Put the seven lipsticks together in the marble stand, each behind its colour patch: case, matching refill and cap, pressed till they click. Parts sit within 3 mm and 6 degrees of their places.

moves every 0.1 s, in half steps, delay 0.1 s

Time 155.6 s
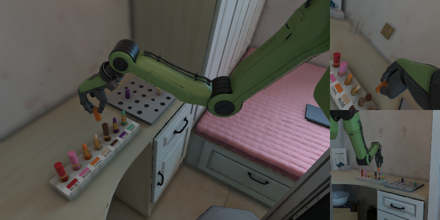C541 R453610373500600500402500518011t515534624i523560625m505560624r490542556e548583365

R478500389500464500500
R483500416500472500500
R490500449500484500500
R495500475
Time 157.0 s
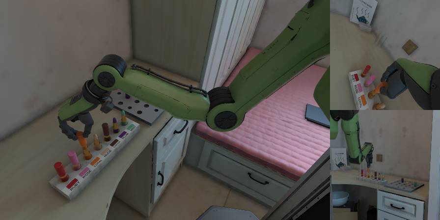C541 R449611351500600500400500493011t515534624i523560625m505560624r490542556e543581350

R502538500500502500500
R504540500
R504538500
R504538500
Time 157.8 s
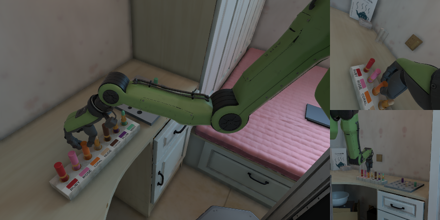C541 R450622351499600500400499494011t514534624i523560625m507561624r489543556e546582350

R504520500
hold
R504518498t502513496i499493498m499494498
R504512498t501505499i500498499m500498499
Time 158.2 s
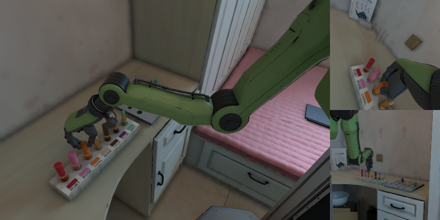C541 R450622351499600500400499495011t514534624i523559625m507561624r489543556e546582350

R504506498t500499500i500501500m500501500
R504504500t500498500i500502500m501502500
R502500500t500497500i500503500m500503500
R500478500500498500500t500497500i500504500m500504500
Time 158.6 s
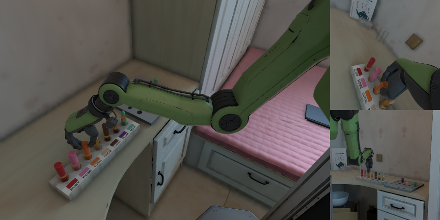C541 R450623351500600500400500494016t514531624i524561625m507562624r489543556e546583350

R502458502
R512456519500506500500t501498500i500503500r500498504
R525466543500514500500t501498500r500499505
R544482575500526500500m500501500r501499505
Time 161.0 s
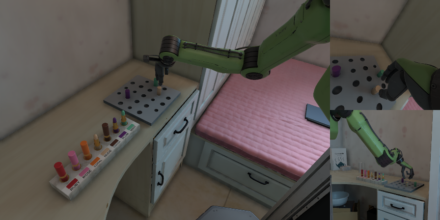C541 R505623442500600500488500599024t515527624i524566625m507567625r490541566e581577405

hold
R500502500500498500500
R498518500500490500500
R498536498500482500500t500503501i500498501m500496500
R498546498500480500500i500497501m500495500
R498544500500482502500t500504500i500496500m500495500
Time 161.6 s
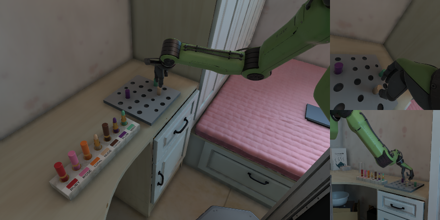C541 R504627442501600500481500598023t515528624i524566625m507566625r490541566e583578404

R500530500500488502500t500506500i500494500m500495500
R500514498500494500500t500506500i500494500m500495500
Rt500500499i500494500m500499500
Rt501505498i499497499m499497499
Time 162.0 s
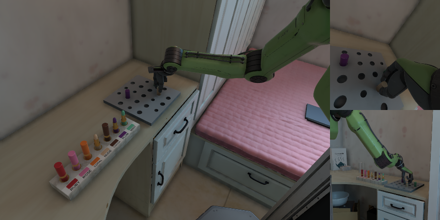C541 R504633442500600500472500596014t515532625i524561626m507561626r490541566e584579403

R500502500t502514495i499495497m499494497r500500497
Rt503522493i498492496m499491496
R500496500t502517495i499493497m500493497r500500497
R500478500500508500500t501514496m500494497r500500497
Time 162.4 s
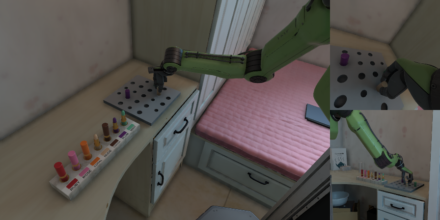C541 R504633442500600500472500596011t515533624i524560625m506560625r490541564e584579403

R498454498500516500500r500500497
R493422491500522500500r500500497
R486402478500520500500t501515495m500493497r500500497
R473404457500500500500t502517495i498492498m499492497
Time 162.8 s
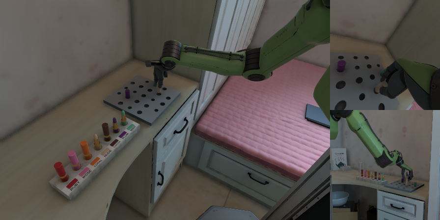C541 R504624441500600500481500598011t515533624i524560625m506560625r490541561e582578405

R461424437500474500500t502519494i498491497m499491496r500501497
R450454420500452500500t502519493i498490497m499490496
R444480407500438498500
R437494396500432500500r500501499
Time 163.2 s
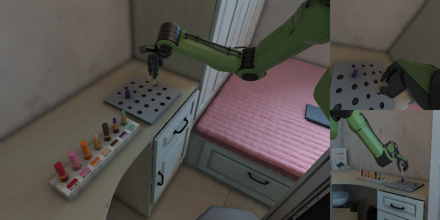C541 R496609430500600500468500595011t515534624i524560626m506560625r490541557e577578403

R432500390500432500500
R430502388500436500500
R428500385500440500500
R430500386500444502500
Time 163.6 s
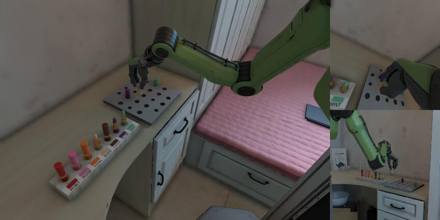C541 R483608408501600500428500569011t515534624i524560626m506560625r490542556e571585389

R430500386500448502500
R430502386498450500500
R430500386500452500500
R432502388500454500500
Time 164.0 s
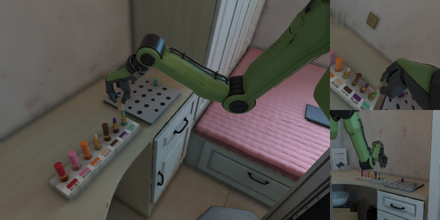C541 R469608385500600500407500537011t515534624i524560626m506560625r490542556e560587372

R439504395500460500500
R453506418500470502500
R468508444500480502500
R483506470500490500500
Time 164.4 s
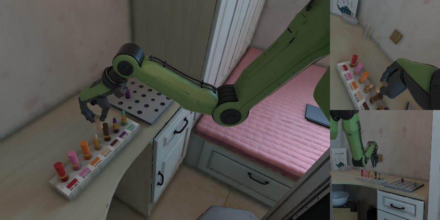C541 R457609364500600500400500509011t515534624i524560626m506560625r490542556e550584358

Ri497489496r500501499
hold
hold
R500506500
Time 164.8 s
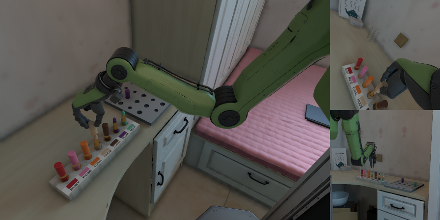C541 R455610361501600500400501504011t515534624i523560626m506560625r490543555e548584355

R500514500
R502522502
R502530502
R502538500
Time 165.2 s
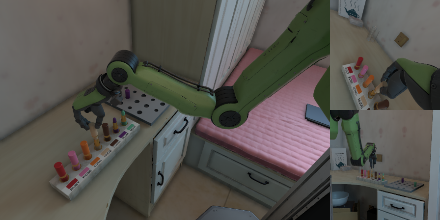C541 R455612361500600500400500505011t515534624i523560626m506560625r490543555e549584355

R502540500
R502538500500502502500
R502532500
R504528500t501518494
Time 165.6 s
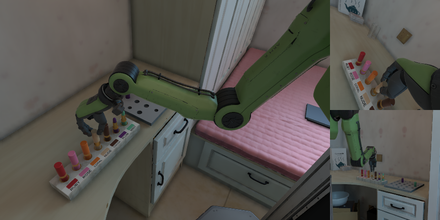C541 R455620361500600500400500505011t515534624i523560626m506560625r490543555e551585355

R504522500
R504522498
hold
hold
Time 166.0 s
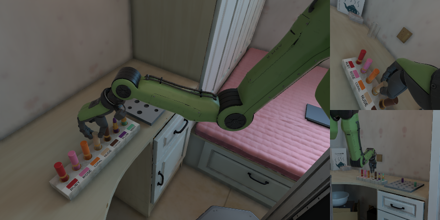C541 R455622361498600500400498506011t514534624i523560625m506559625r490543555e552586355

hold
R504512500t501514495i499492497m500493497
R504506500t500505499i500497499m500498499
R502504500t500499500i500501500m500501500
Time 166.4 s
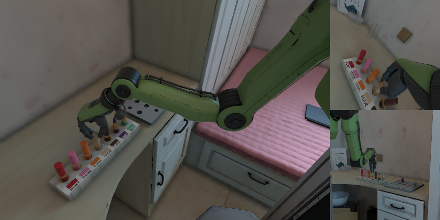C541 R455622361499600500400499506011t514533624i523559625m506559625r490543555e552586355

R502500500t500498500i500502500m500502500
R502482500t500497500i499504500m500503500
R502464504t500496500i500504500m500504500
R503456525500508500500t501496500i500505500m500505500r500498504
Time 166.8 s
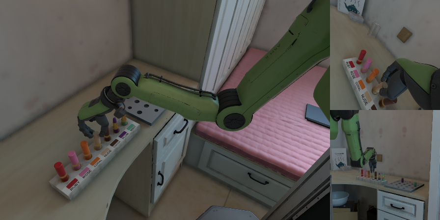C541 R456620361500600500400500506017t514530624i523563625m506562625r490543555e552586355

R511464549500518498500r500497506
R519480585500530498500t501499500r500498508
R524494613500540500500m501501500
R526500628500544500500r500500504
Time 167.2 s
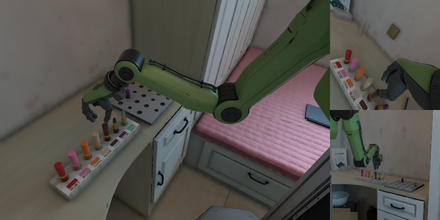C541 R458614374500600500402500521025t515527624i523567625m506567625r490541562e552585362

R526500630500546500500r500500503
R528500630500546500500
R528500632500546500500
R528500632502546500500
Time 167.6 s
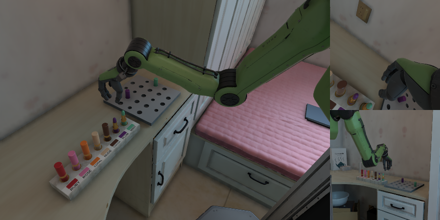C541 R463614400500600499414500552025t515527624i523567625m507567625r490541566e556584378

R528502632502546500500
R527514624500542500500
R524528607500534500500
R518542572502520500500
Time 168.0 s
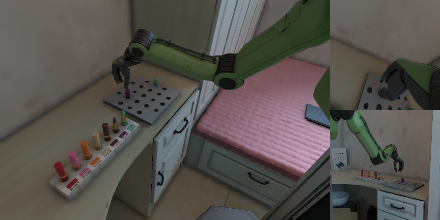C541 R468616426500600499435500576025t515527624i523567625m507567625r490541566e557579392

R512542540502506500500
R506528515
hold
hold
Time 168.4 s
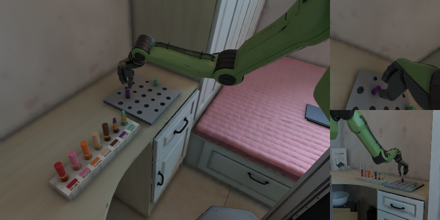C541 R470623433500600500439500579025t515527624i523567625m507567625r490541566e557577395

hold
R500518500500498500500
R498538498500494500500t500504500i500496500m500497500
R498548498500492500500t500505500m500496500
R498544498500494500500t500505500i500496500m500496500
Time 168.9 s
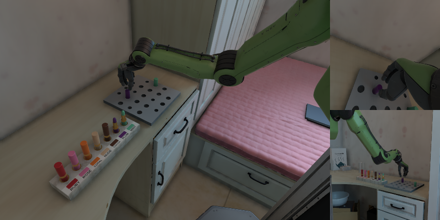C541 R470627434500600500437500578024t515527624i523566625m507566625r490541566e557577394

R500528500500496500500t500504500i500495500m500496500
R500512500t500504500m500496500
Rt500499500i500495500m500498500
Rt500505498i500499499
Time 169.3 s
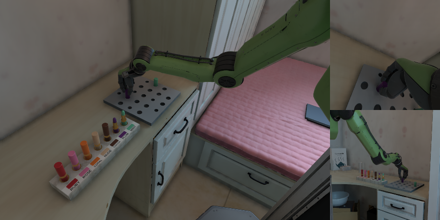C541 R470633433500600500435500576014t515532625i523561626m507562625r490541566e557578393

Rt501513496i499496498m499496498r500500498
Rt502520493i499493497m499493497r500500497
Rt502520493i499491497m499492496
Rt502518494m500491496r500500497
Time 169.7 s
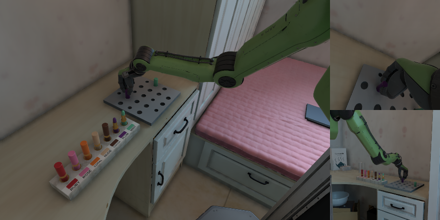C541 R470633433500600500435500576012t515534624i523560625m506561625r490541564e557578393

R500490500i498490497r500500497
R500472500500504500500
R499442494500506500500r500500497
R498414484500508500500
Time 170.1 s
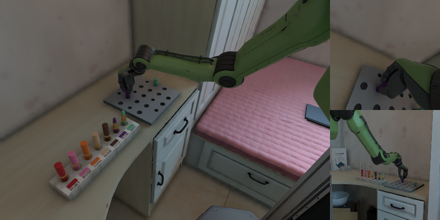C541 R470631433500600500435500576011t515534624i524560625m506561625r490541561e557578393

R496406463500502500500
R495420439500492500500r500501497
R494444413500478498500
R492470392500466498500
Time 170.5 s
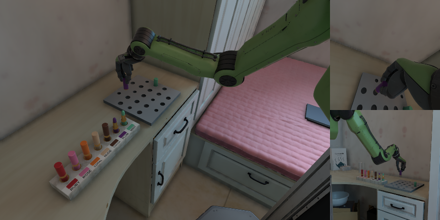C541 R469614426499600500436500577011t515534624i524560625m506561625r490541558e558578394

R491490380500460498500r500501499
R490498376498456500500
R490500376498456500500
R489502378498456500500
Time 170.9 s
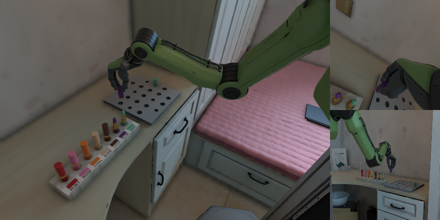C541 R468609404500600500418500557011t515534624i524560625m506561625r490542556e559583383

R491502396500462500500
R492500423500472500500
R495500453498484500500
R496500477
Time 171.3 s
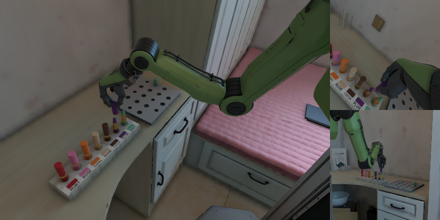C541 R467610383500600501406500533011t515534624i524560625m506561625r490543556e559587370

hold
hold
hold
R500506498
R500512498
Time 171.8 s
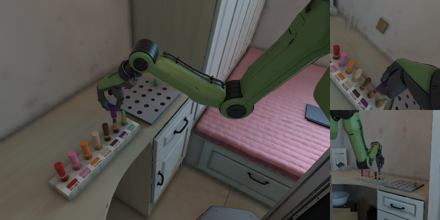C541 R466610380500600500405500531011t515534624i524560625m506561625r490543556e558587368

R500522500500498500500
R502530500
R502538500
R504540498500498500500
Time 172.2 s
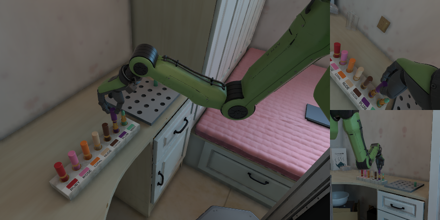C541 R466614380500600500405500530011t515534624i524560625m506561625r490543556e559588368

R504538498
R504534498
R502528500
R502524498
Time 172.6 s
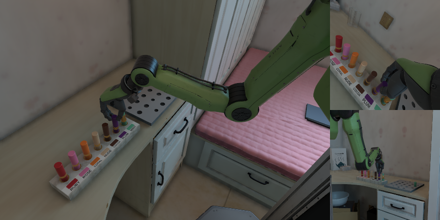C541 R467621380500600500404500529011t515534624i524560625m506561625r490543556e562589367

R504522498
R504520500500500498500
hold
hold
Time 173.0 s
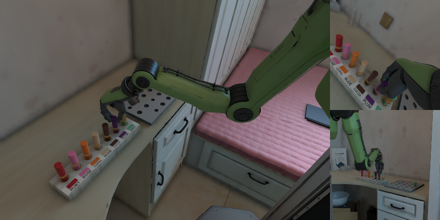C541 R467622380499600500404499529011t515534624i524560625m506561624r490543556e562589367

R506512501t501513496i499493498m500494498
R506504501t500505499i500498499m500498499
R504504500t500499500i500501500m500501500
R502500500t500498500i500502500m500502500
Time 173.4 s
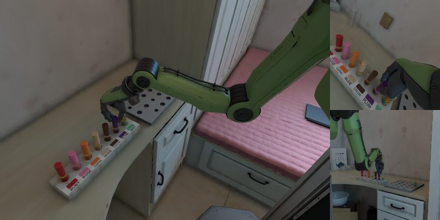C541 R467622380499600500404499529012t515533624i524560625m506561624r490543556e563589367

R502484500t500497500i500503500m500503500
R502464504500502498500t500497500i500504500m500504500
R508456523500510500500
R519464546500520500500t500498500i500503500m500501500r500499503
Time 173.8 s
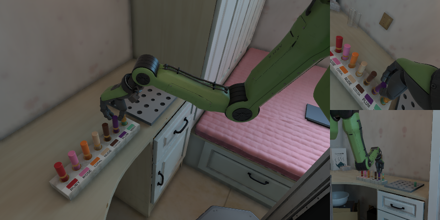C541 R467619380500600500404500529018t515530624i524563625m506564624r490543556e562589368

R534480578500534500500t500498500m500501501r500498506
R545492604500544500500r500498508
R551500618500550500500
R551500622500554500500t500499500r500500504
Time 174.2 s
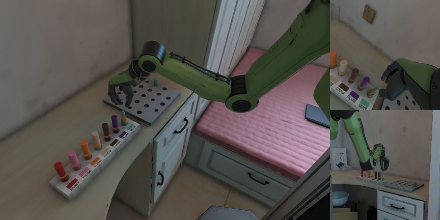C541 R473614394500600500413500549023t515528624i524566625m506566625r490541562e566587378

R551500622500556498500
R551498622500558498500
R553498623500562500500r500500501
R553498623502564500500
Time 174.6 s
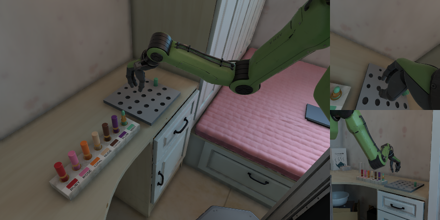C541 R484614419500600499439501579024t515527624i524566625m506567625r490540565e571582394

R553500623502566500500
R551502620502568498500
R548514610500560498500
R544528597502548500500
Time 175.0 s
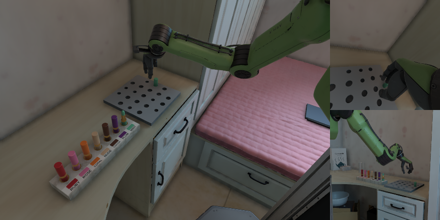C541 R494615444500600500482500598024t515527624i524566625m506567625r490540566e571575405

R533540566502526500500
R518540536502506500500
R509528511500496500500
hold
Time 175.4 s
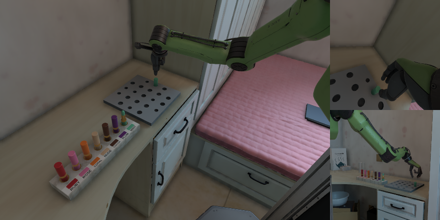C541 R500622459500600500504500600024t515527624i524566625m506567625r490540566e570572409

hold
hold
R498518500500492500500
R496536500500484500500t500503500i500497500m500496500
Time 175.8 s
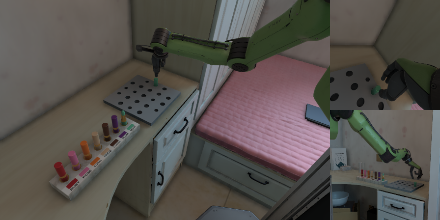C541 R500623459500600500502500600024t515527624i524566625m506567625r490540566e570572409

R498546500500480500500t500504500i500496500m500495500
R498542500500482500500t500504500i500496500m500495500
R500530498500490500500t500504500i500496500m500495500
R500514498500496500500t500501500i500496500m500495500
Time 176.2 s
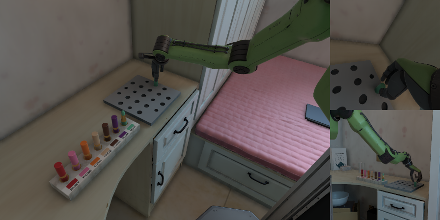C541 R500631459500600500490500600017t515531624i524563625m506562625r490540566e571574407

Rt500498500i500495500m500501500
Ri500495500m500501500
Rt501506499i499499500m500497499
Rt502514497i499498499m499493498r500500497
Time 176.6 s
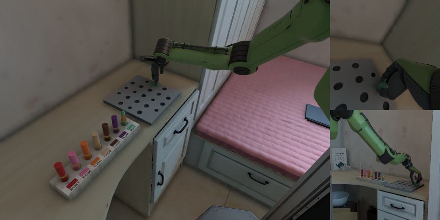C541 R500633459500600500488500599016t515529624i524558626m506561626r490540566e571574407

R500496500t501512497
R500478500500508500500t501511497i499496498r500500497
R498452498500516500500t501512497i499494498m500493497r500500497
R494420485500520500500t500512496i499493497
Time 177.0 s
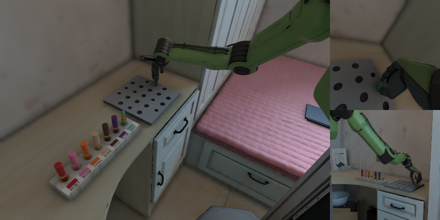C541 R500632459500600500490500600012t515533624i524560626m506560626r490540563e571574407

R487402470500518500500t500513496m500492497r500500497
R476410443500498500500t501515495i498492497m500491496r500500497
R467432418500472500500t501517494i498492497m500490495
R459464395500448500500t501519493i498491497m500489495r500501497
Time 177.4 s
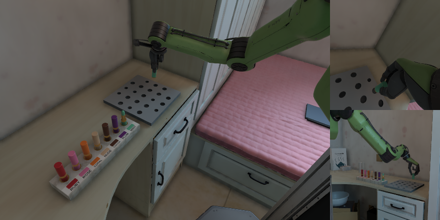C541 R497614453500600500499500600011t515533624i524559625m506559626r490541560e570572408

R453486382500434500500
R448500373498428498500
R446502371498430500500r500501499
R446502371498434500500
